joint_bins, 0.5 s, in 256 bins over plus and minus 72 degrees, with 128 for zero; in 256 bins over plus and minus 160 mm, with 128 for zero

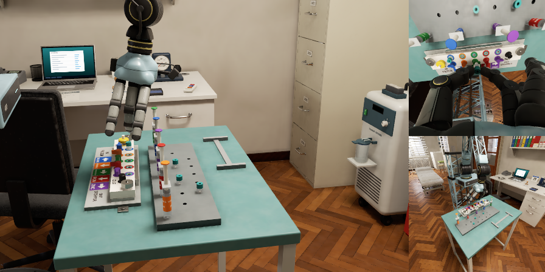R joints 22 21 -2 123 -5 46 86, 487 -211 146, -18 -1 -98, -27 -96 6, 10, tips 0 -17 176, 30 107 170, 0 17 178, -30 113 167. Torso joints 524. Camera 395 -1228 466, 25 91 -34, 96 -27 -1

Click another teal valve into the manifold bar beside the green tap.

128 136 129 132 127 116 130 0 128 128 128 128 128 128 128 128 128 128 127 128 128
